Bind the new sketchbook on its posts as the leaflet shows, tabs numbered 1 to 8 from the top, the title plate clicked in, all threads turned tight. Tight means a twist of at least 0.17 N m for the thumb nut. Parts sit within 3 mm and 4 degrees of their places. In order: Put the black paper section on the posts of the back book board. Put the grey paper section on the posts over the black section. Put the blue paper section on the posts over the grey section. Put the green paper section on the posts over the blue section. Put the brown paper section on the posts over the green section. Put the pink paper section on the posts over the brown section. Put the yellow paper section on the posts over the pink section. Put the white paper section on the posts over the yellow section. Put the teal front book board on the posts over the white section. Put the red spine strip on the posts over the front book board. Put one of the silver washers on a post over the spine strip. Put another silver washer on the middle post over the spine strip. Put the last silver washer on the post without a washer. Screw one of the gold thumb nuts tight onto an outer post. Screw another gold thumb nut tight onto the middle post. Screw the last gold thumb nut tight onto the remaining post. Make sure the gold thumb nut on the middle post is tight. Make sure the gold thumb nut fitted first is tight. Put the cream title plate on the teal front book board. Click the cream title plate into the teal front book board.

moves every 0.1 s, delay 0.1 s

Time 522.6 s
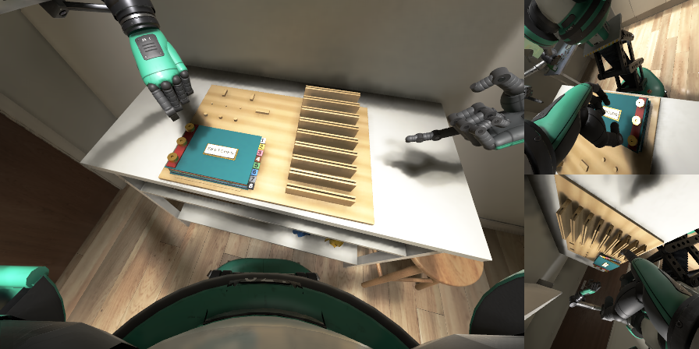C561 R575550317410473533469595493056t517521606i526643597m506540564r490538559l479538554e615566222 L447569333499600500448500585023t517480606i517427608m506457574r491460565l479461560e394519286 E501552

hold
hold
hold
hold
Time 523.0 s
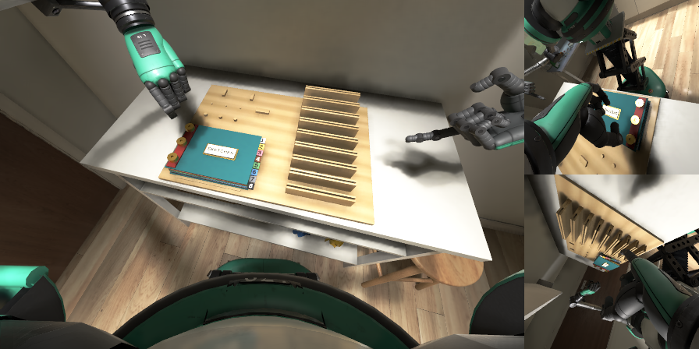C561 R575550317410473533469595493056t517521606i526643597m506540564r490538559l479538554e615566222 L446569333499600500446499584023t517480606i517427608m506457574r491460565l479461560e394519286 E501552

hold
hold
hold
hold
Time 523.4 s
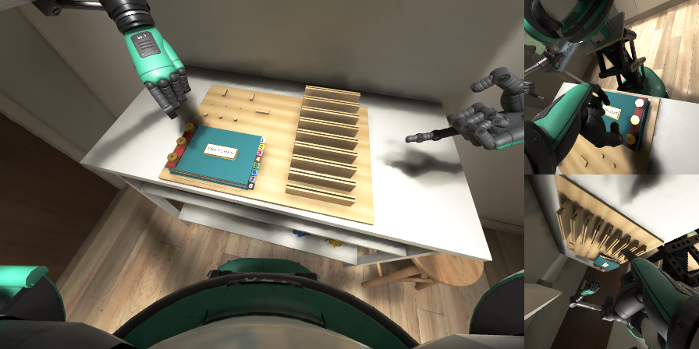C561 R575550317410473533469595493056t517521606i526643597m506540564r490538559l479538554e615566222 L446569333499600500447499585023t517480606i517427608m506457574r491460565l479461560e394519286 E501552

hold
hold
hold
hold
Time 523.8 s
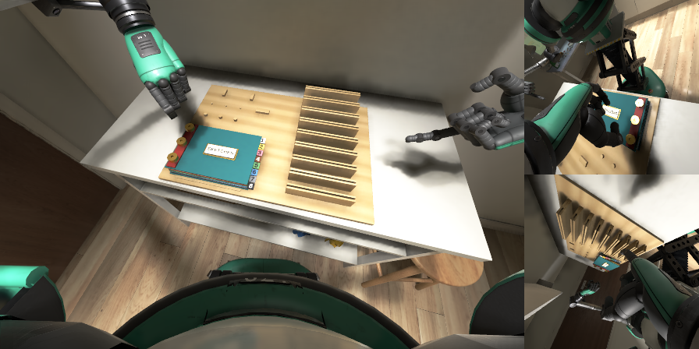C561 R575550317410473533469595493056t517521606i526643597m506540564r490538559l479538554e615566222 L446569333499600500447499585023t517480606i517427608m506457574r491460565l479461560e394519286 E501552

done
